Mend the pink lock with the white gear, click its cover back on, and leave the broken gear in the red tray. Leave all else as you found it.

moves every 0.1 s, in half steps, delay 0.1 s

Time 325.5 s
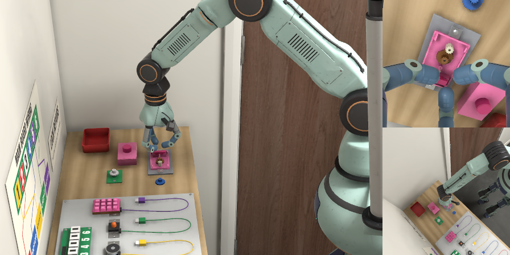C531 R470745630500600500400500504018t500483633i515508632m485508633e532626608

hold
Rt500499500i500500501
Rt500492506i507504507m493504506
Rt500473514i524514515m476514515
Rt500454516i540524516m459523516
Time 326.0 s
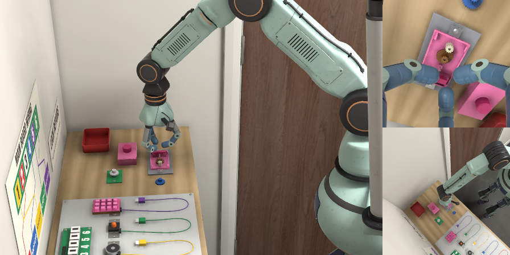C531 R470745630500600500400500504025t500479636i518510636m482510636e532626608

Rt500447508i547528508m452527508
Rt500464501i533519500m466519500
Rt500478496i520511496m480512496
hold
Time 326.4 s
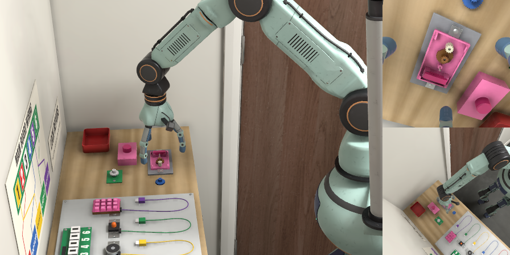C531 R470745630500600500400500504135t500424648i565538648m434538648e532626608

hold
hold
hold
Rt500508501i494497501m504497500
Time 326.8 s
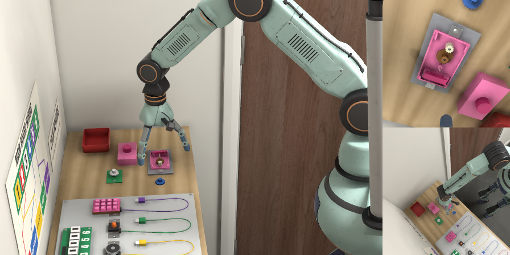C531 R470745630500600500400500504142t500418646i571541647m429541646e532626608

Rt500523506i480489505m518490505
Rt500534507i477487506m523487506
Rt500534505i477487504m523487504
Rt500534501i477487501m523487502
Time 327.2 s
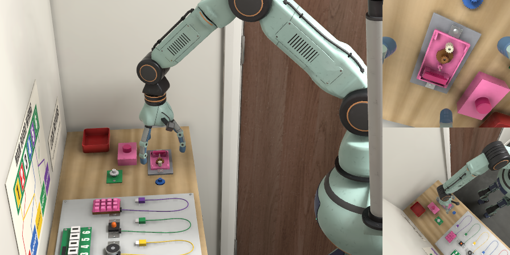C531 R470745630500600500400500504103t500444653i553530651m446531651e532626608

Rt500526498i477487499m523487499
Rt500519496i478487497m522487497
Rt500513495i479488495m522487495
Rt500509495m516491495
